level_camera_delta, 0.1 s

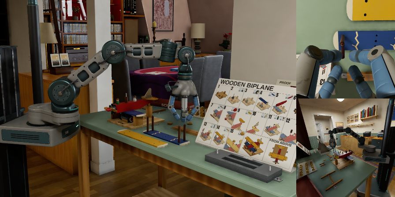R 149 358 1394, -1 100 0, 7 0 100, 25, tips 0 -22 157, 22 0 157, 0 22 157, -22 0 157. Base. Camera 470, 0 20 98, 100 0 0

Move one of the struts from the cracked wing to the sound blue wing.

R505501496500500499501t500500500i500500500m500500500r500500500 B500500500
